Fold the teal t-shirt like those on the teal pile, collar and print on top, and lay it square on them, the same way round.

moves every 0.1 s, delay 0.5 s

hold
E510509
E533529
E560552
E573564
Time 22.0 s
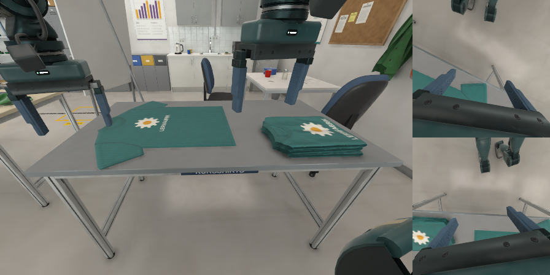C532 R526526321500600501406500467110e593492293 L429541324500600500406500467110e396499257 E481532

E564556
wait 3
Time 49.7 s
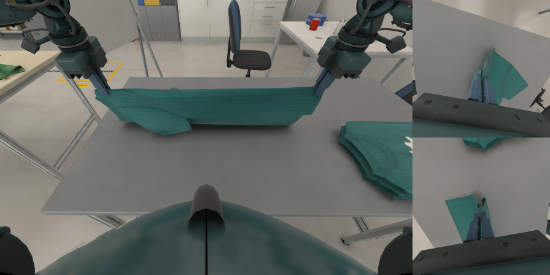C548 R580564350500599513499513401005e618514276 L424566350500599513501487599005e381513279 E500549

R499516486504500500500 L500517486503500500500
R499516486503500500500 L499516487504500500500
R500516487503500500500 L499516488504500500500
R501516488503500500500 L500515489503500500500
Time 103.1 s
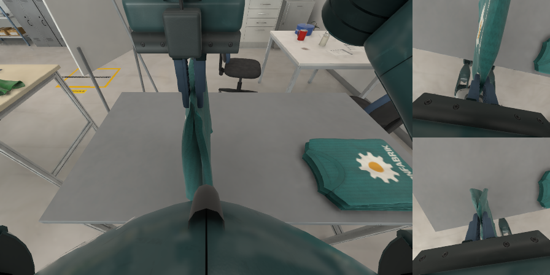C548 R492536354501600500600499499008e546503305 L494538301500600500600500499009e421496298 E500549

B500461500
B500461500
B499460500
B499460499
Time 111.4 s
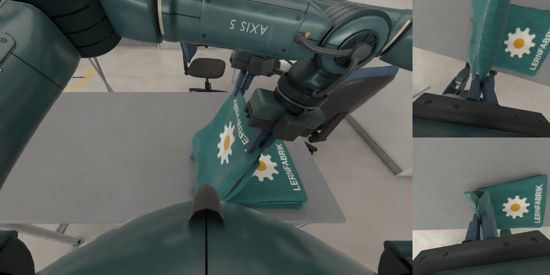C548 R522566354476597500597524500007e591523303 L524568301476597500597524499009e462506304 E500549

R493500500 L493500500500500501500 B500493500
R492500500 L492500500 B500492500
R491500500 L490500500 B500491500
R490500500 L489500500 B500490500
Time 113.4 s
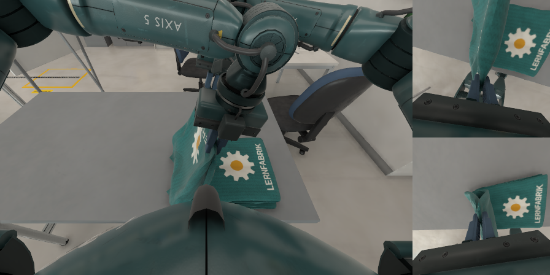C548 R498566354476597500597524499007e572522310 L500568301475597500597525499009e439504306 E500549

R483500500 L484500500 B500483499
R484499500501500501500 L483500500 B500484499
R484500500 L483500501 B500484500
R484500500 L484500500 B500484501
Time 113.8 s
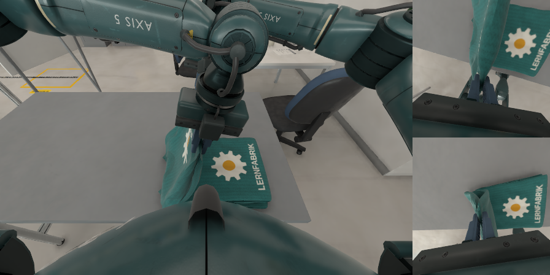C548 R490566354476597500597524499007e565521311 L492568301475597500597525499009e431504305 E500549

R485500500 L485500500 B500485500
R486499500 L486499500 B500486500
R486500501 L486499500 B499486500
R487500501 L487500500501500500500 B499487500
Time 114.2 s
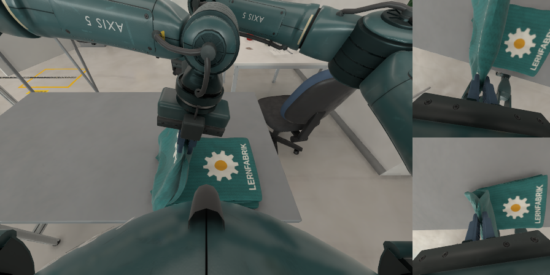C548 R483566354475597500597525500007e559521312 L485568301475597500597525499009e424505304 E500549

R488500500 L488500500 B500487500
R488499500 L488500500 B500488500
R489500500 L489500501 B500489500
R490500500 L490500500e491498495 B500491500
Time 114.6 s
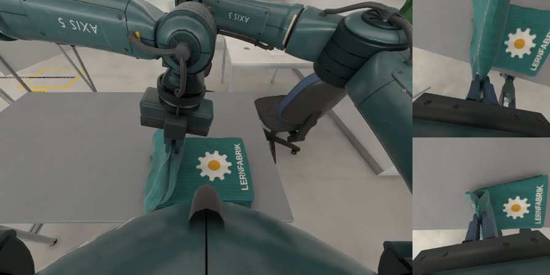C548 R476566354475597500597525500007e552522312 L479568301475597500597525499009e417505302 E500549

R491500500 L492500500 B500492500
R492500501 L492500500 B500492500
R494500500 L493500500 B500493500
R495499500 L495499500 B500495500
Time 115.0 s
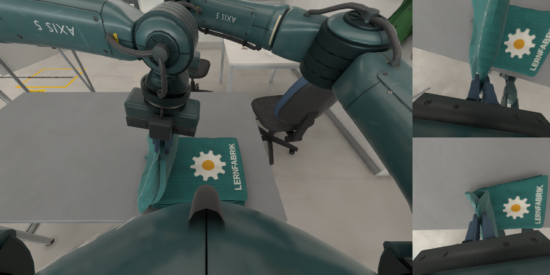C548 R471566354475597500597525500007e547522311 L473568301475597500597525499009e412506301 E500549

R495499500 L496499500 B500496500
L496500500 B500497500
R499500500 B500498500
hold
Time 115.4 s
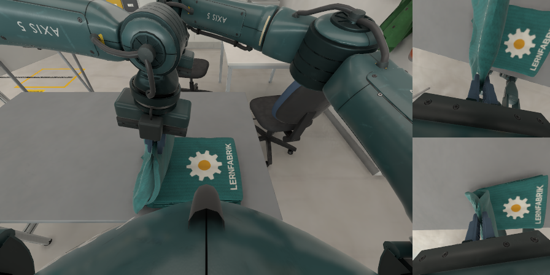C548 R468567354475597500597525500007e543522311 L470568301476597500597524499009e409506299 E500549

R499500500
hold
hold
hold
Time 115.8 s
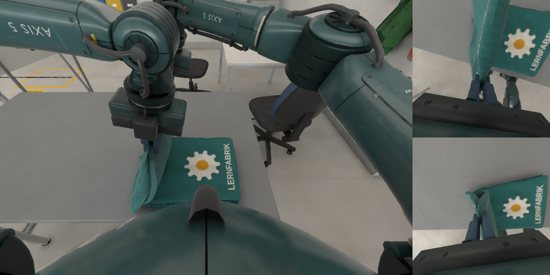C548 R467566354475597500597525500007e542522310 L469568301475597500597525499009e407506298 E500549

hold
R501500500 L501500500
R506503500 L505503500500500501500
R511506500500500501500 L511506500500499502500
R515508500500500502500 L515508501500499503500
R516509500500500503500 L516509500
R517511500500500503500 L517510500500500502500
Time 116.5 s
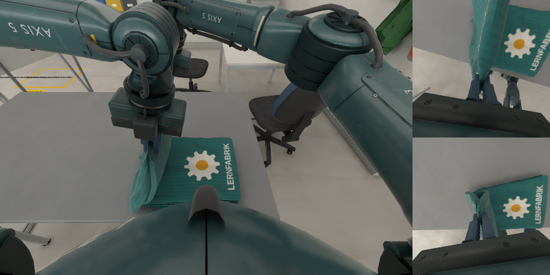C548 R467566354475597500597525500007e542522310 L469568301475597500597525499009e408506298 E500549

R518512499499500503500 L518511500500500503500
R519513499499500503500 L519513500500500503500
R520514499500500503500 L519514500500500503500
R520515499500500503500 L520515500500500503500
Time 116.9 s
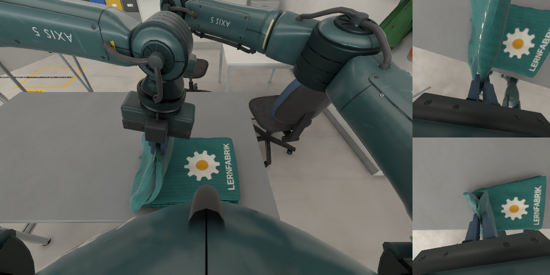C548 R471569354473596500596527500007e550524312 L473571302473596500596527500009e415506302 E500549

R520516500500500504500 L520516499500500504500
R520517500500500504500 L521517499500500504500
R520519499500500504500 L521518500500500503500
R519519499499500504500 L520519500500500503500
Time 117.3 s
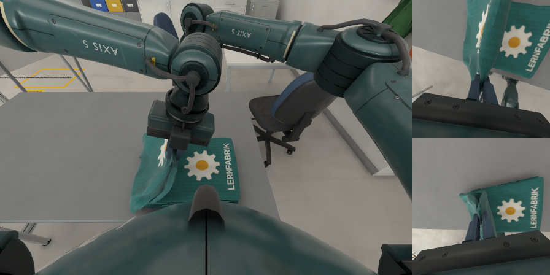C548 R479574354469595500595531500007e561527312 L481576302469595500595531500009e426508306 E500549

R519519500499500504500 L519519500501500504500
R518519500500500504500 L518519500501500504500
R518520499500500503500 L518519500500500503500
R517520499500500503500 L517519500500500503500
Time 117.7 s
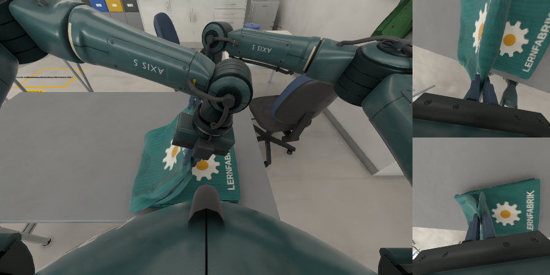C548 R488581354464593500593536500007e572533311 L490583301463593500593537500009e439512309 E500549

R516519500500500503500 L515519500500500503500
R515518500500500503500 L514518499500500502500
R513517500 L514517500500500502500
R512516500500500502500 L512516500500500502500
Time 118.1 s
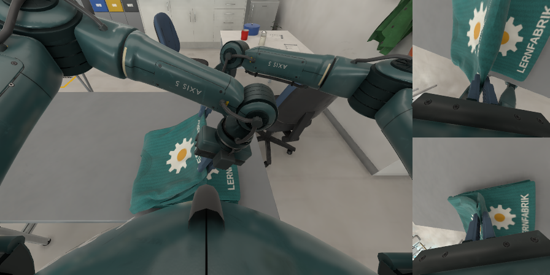C548 R496590354458591500591542500007e581539309 L498592302458591500591542500008e452517310 E500549

R510515499500500502500 L511515500500500502500
R509513499500500502500 L509514500
R507511500 L507511500500500501500
R504507500500500501500 L504506500
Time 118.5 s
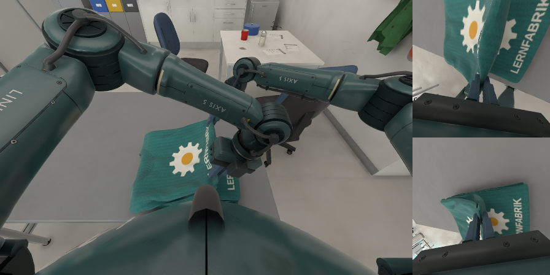C548 R503598354455589500589545500007e587544306 L504600301455589500589545500008e461523309 E500549

R502503500 L502502500
hold
hold
hold
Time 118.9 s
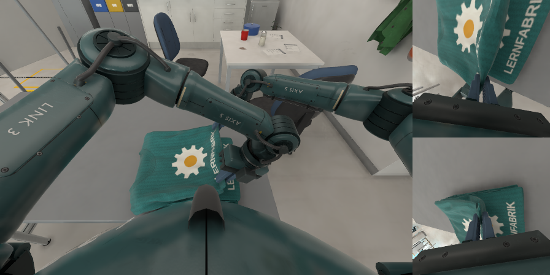C548 R507604354452588500588548500007e590547304 L509606302453588500588547500008e467528308 E500549

hold
hold
hold
hold
hold
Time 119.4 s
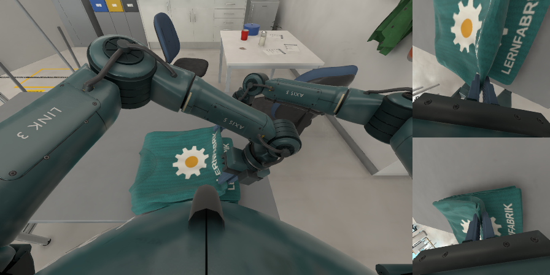C548 R508606354452588500588548500007e590548304 L510607302452588500588548500008e467528308 E500549

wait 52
R503502500 L503502500500500501500
R506505500500500501500 L506505500
R508507501 L508508500500500501500
R508508501500500501500 L508509501500500501500
R509510501500500501500 L508510501
R509511500 L509511501501500501500
R509512500 L510512500
R509513500 L509512500
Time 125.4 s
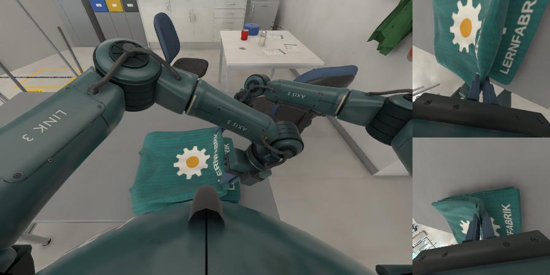C548 R510607354451587500587549500007e591549303 L512609302452587500587548500008e470530307 E500549

R508513500e502505498 L508513500500500500500e505519498
R507512500e503504497 L507513501e501526499
R507512500 L506512501e501527498
R506512500 L506511500e501524497
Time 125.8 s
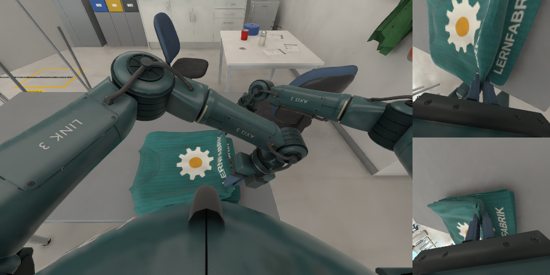C548 R513612354451587500587549500007e593551302 L515614302450587500587550500008e475534305 E500549

R505510500 L505510500e500521497
R504508500 L503508500e499517498
R502504500 L501505500
R500502500
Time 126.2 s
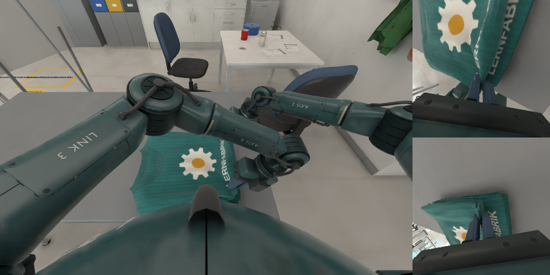C548 R517618354451587500587549500007e594554301 L519620302450587500587550500008e476544304 E500549

R500501500
hold
hold
hold
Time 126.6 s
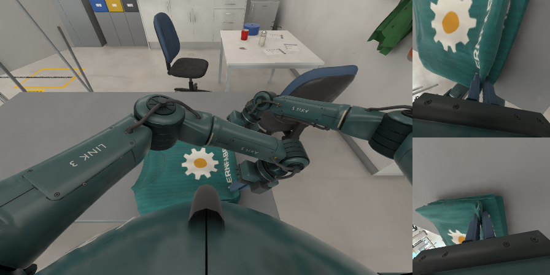C548 R518620354451587500587549500008e595555300 L520622302450587500587550500008e476550304 E500549

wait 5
L500500501
R501501501500501500500 L500500501500501500500
R502501501500502500500 L499500501500502500500
R503500501500502500500 L499501501500502500500
R503500501500502500500 L499501501500502500500
R503500502500502500500 L499501501500502500500
R503501501500502500500 L498500501500502500500
R502501501500502500500 L498500501500502500500
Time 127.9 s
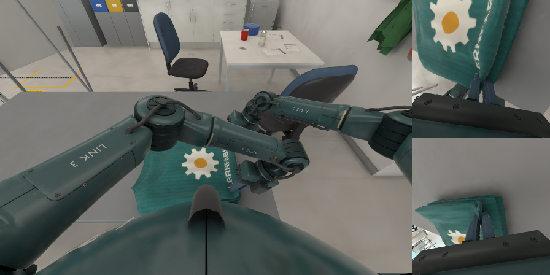C548 R518621355451587501587549499008e595555300 L520622302450587501587550499008e476550304 E500549

L499501501
R501500500
hold
hold
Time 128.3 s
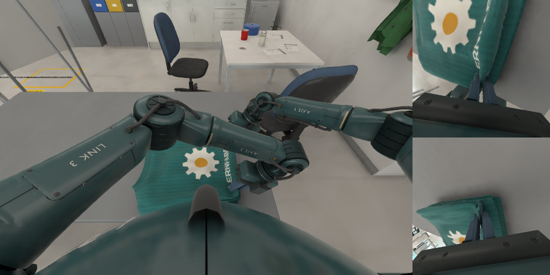C548 R520620355450587502587550496008e596555299 L520622302450587502587550496008e476549304 E500549

hold
hold
R500498501500500500520 L500498500500500500519
R501495501500500500540 L500495500500500500540
R502490500500500498536 L501491500500500499536
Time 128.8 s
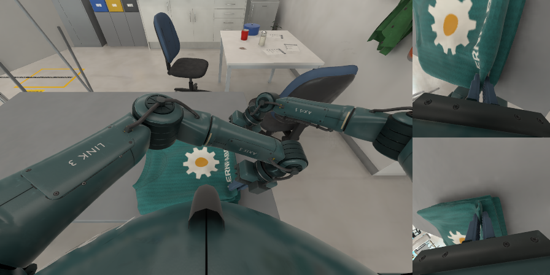C548 R520621355450587503587550495008e596555299 L519622303451587503587550495008e476549304 E500549

R503486500500500496540 L503487500500500497540
R504480500500500495534 L504480500500500494535
R505473500500500493540 L505472501500500492540
R504465500500500490538 L504464500500500490539
R502459500500500488540 L502459500500500489540
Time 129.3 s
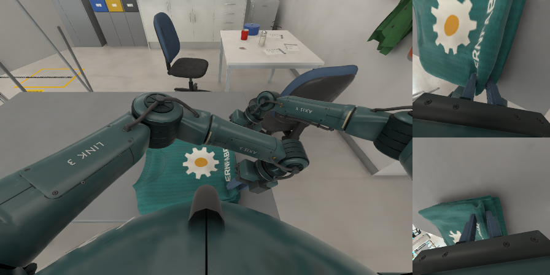C548 R520618355451587503587549495032e597554299 L519620303451587503587549495031e475548304 E500549

R498456501500500487540 L498456500500500487540
R495454501500500486533 L495454500500500486534
R491453500499500485500e475465512 L491453500500500486500
R489454500499500485500e471465511 L489454500500500486500
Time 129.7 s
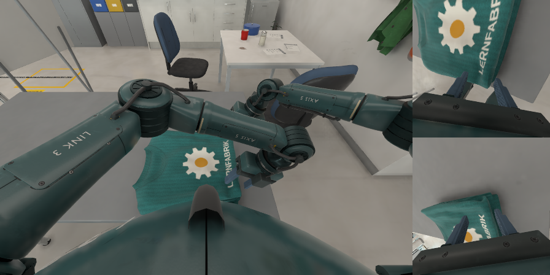C548 R522607355461592503592539495068e597546301 L521609303461592503592539495067e469541308 E500549

R488456501500500486500e469467509 L488457500499500486500
R490462501500500487500 L489462500500500488500
R494476500500500492500 L493477500500500493500
R498492500 L498492500
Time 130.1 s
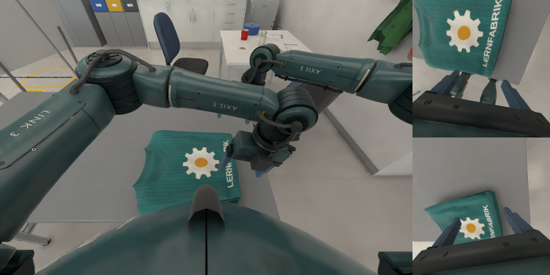C548 R521588355480598503598520495104e589532305 L519589303481598503598519495103e456531312 E500549

hold
hold
hold
hold
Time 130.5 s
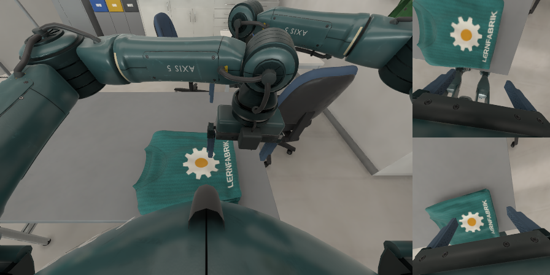C548 R517572355498600503600502495110e578521308 L515574303498600503600502495110e443526313 E500549

B496500500
B486500500
B471500500
B457500500
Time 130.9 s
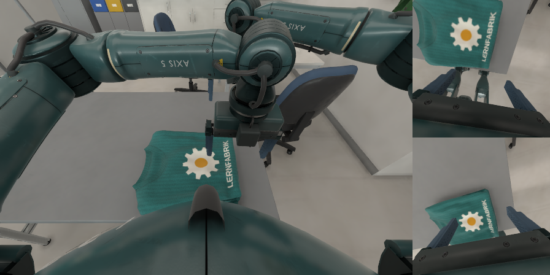C548 R516572355498600503600502495110e578521308 L515574303498600503600502495110e443526313 E500549

B447500500
B442500500
B441500500
B444500500
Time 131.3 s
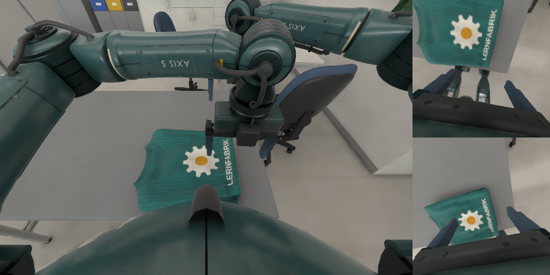C549 R516573355498600502600502495110e578521307 L515574302498600503600502495110e443526312 E500549

B453500500
B465500500
B480500500
hold
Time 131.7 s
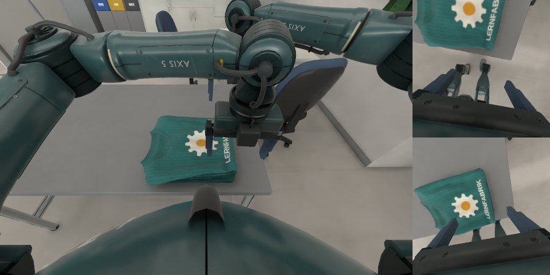C548 R516572355498600503600502495110e578521308 L515574303498600503600503495110e443526313 E500549

hold
hold
hold
hold
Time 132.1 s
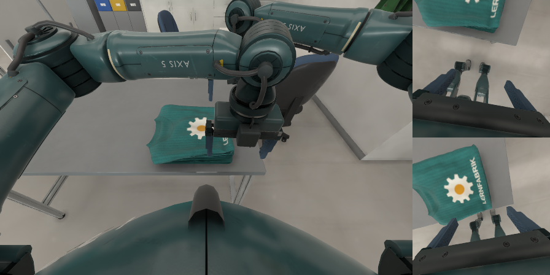C548 R516572355498600503600502495110e578521309 L515574303498600503600503495110e443526313 E500549

hold
hold
L494501502500500498500
L487501504500500496497
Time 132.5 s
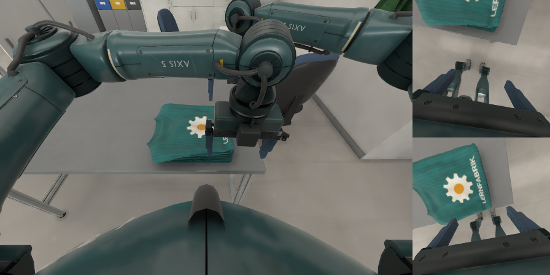C548 R516572355498600503600502495110e578521308 L515574303498600503600503495110e443526312 E500549

L482501506500500494500
L481502507500500493500
L480503507500500493500
L478503507499500493496
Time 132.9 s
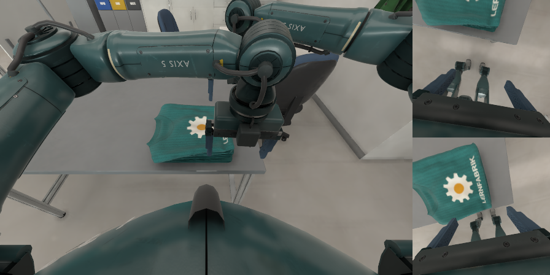C548 R516572355498600503600502495110e578521308 L514574303499600503600502495110e441527313 E500549

L476504508499500492500
L476505509500500491500
L475506509500500491500
L474507509499500491495
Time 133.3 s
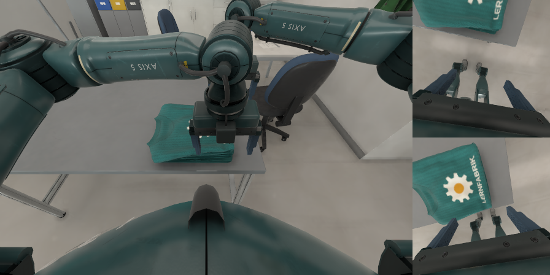C548 R516572355498600503600502495110e578521308 L506575306508600503600492495107e428530312 E500549

L473507510499499491500
L473508510500499491500
L473509510500500490500
L472510510500500489495
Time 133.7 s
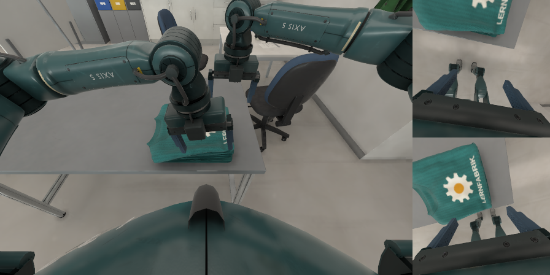C548 R516572355498600503600502495110e578521308 L496577309521598502598479495103e410536307 E500549

L472510510499500489500
L473510510499500490497
L473511510499500490500
L472513511500500489497
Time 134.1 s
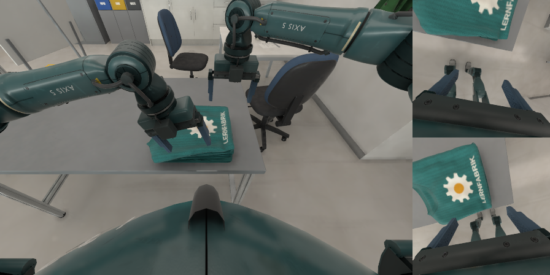C548 R516572355498600503600502495110e578521308 L485581313535594502594465496098e393543296 E500549

L471515511500500489500
L471515511499500489500
L472517511499500489500
L473519511500500489495
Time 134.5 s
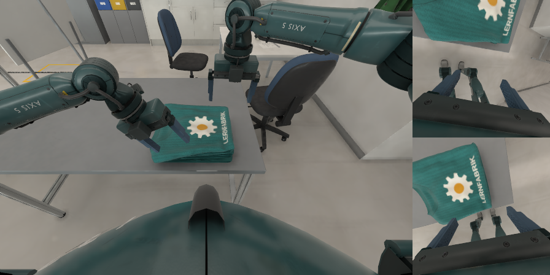C548 R516572355498600503600502495110e578521308 L473585318550587501587450497090e380548282 E500549

L474520510500500489500
L475520510500500489497
L477520509500500490500
L479520508500500490500
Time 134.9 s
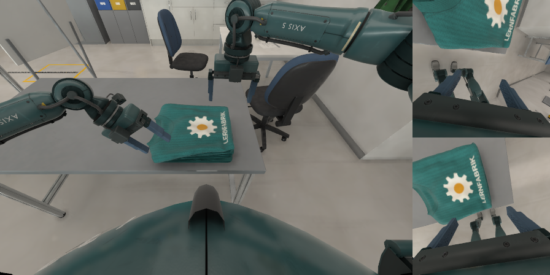C548 R516572355498600503600502495110e578521308 L460592322564577500577436498087e372550269 E500549

L482521508499500490500
L485521507499500490496
L488521506500500491500
L490520505500500492500
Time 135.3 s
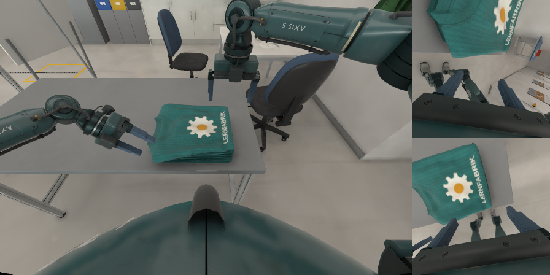C548 R516572355498600503600502495110e578521308 L449601326575566500566425498079e370553262 E500549

L492521504500500492500e506512505
L493521504500500492496
L493521504500499493500
L495520503499500494500
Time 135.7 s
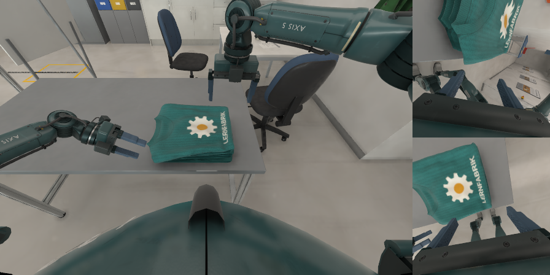C548 R516572355498600503600502495110e578521308 L442610329584554500554416499075e371558262 E500549

L496518502499500494500
L497515502500500495500
L498509501
L500503500500500499500
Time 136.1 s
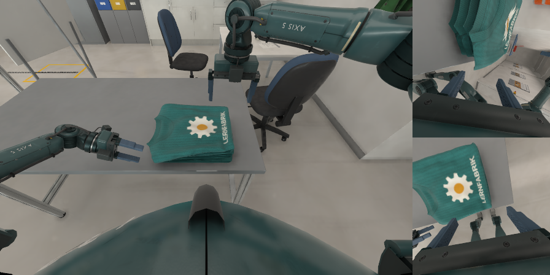C548 R516572355498600503600502495110e578521308 L439619331590544500544410499071e374564264 E500549

hold
hold
L504501499
L509502497
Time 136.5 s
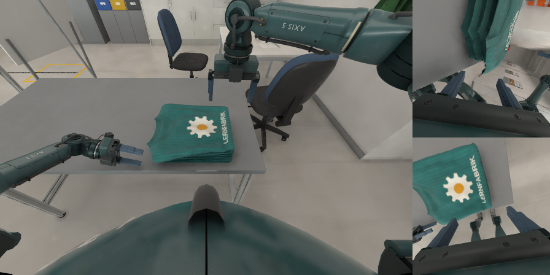C548 R516572355498600503600502495110e578521308 L438625332593538499538407500071e378569266 E500549

L514503496
L516503497
L517503498
L518503499
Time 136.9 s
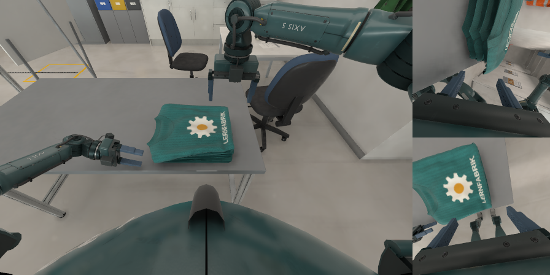C548 R516572355498600503600502495110e578521308 L438625332593537500537407500071e378570266 E500549

L519502500
L519501500
L518501500
L517501500
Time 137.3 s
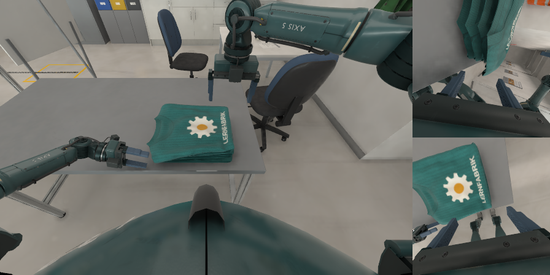C548 R516572355498600503600502495110e578521308 L445626330593537500537407500071e378571266 E500549

L515500500
L512500500
L507500500
hold
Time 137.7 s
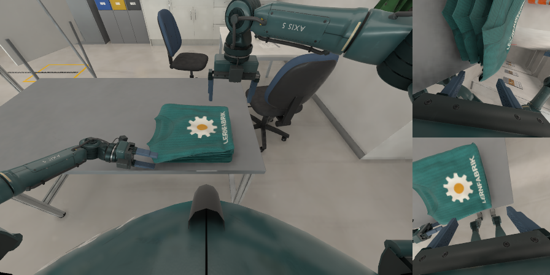C548 R516572355498600503600502495110e578521308 L453627330593537499537407500071e380573267 E500549

hold
hold
L499500500500500500460
L499500500500500500460
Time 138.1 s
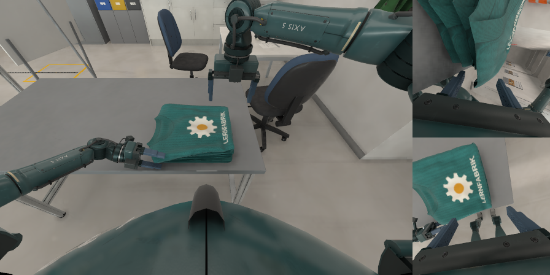C548 R516572355498600503600502495110e578521308 L458627330593537500537407500071e381574268 E500549

L500500500500500500460
L500500500500500500468
hold
hold
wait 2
